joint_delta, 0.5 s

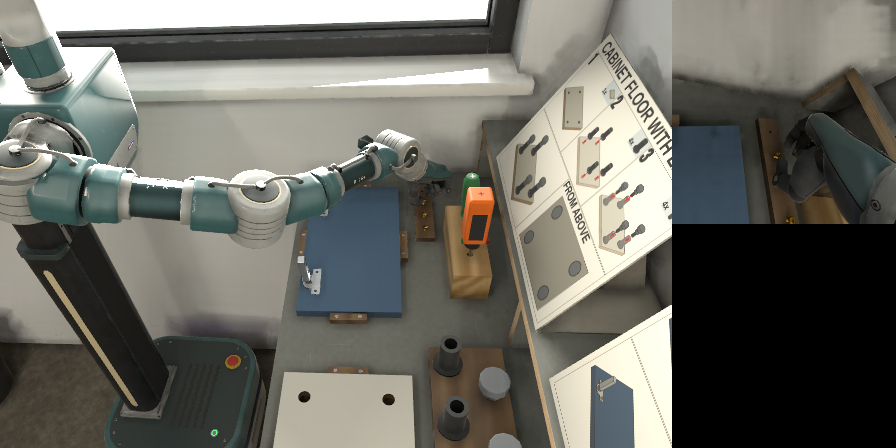R joints 74 -5 -89 44 72 -44 -1, 672 193 24, 8 -7 -99, 62 79 0, 6, tips 17 32 107, 18 62 108, 6 44 74, -10 40 66, -21 39 59. Torso joints 688. Base. Camera 608 -721 851, -11 70 -70, 99 10 -6

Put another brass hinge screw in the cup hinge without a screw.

R492494501489501506489501t500500500i500499500m500500500r500500500l500500500
